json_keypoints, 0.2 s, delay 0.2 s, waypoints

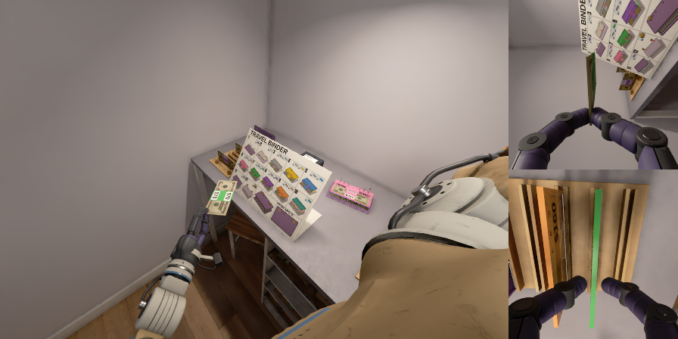R -33 -561 123, 14 1 -99, -1 100 1, 14, tips 0 -15 146, 0 16 146. L 429 -174 227, 66 -75 -3, -5 -1 -100, 0, tips 0 4 145, 0 -8 145. Base. Head -40 39. Camera 78 -59 670, 59 -50 -63, -65 -76 0
{"right": {"points": [-50.6, -561.7, 242.1, -33.1, -577.7, 123.2, -33.5, -544.0, 123.4], "thumb": [0.0, -14.5, 146.1], "index": [0.0, 15.8, 146.4]}, "left": {"points": [350.0, -83.2, 230.6, 428.4, -173.7, 217.4, 429.4, -173.4, 237.4], "thumb": [0.0, 3.7, 144.6], "index": [0.0, -7.9, 145.4]}, "base": [0.0, 0.0, 0.000], "head": [-0.701, 0.681]}

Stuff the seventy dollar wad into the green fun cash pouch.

{"right": {"points": [-51.8, -560.2, 222.7, -33.6, -570.2, 104.1, -33.8, -550.2, 104.0], "thumb": [0.0, -6.1, 146.1], "index": [0.0, 8.2, 146.4]}, "left": {"points": [350.0, -83.4, 230.2, 428.4, -173.8, 217.1, 429.4, -173.6, 237.1], "thumb": [0.0, -24.3, 125.5], "index": [0.0, 34.1, 112.4]}, "base": [-0.8, 0.2, 0.000], "head": [-0.699, 0.681]}
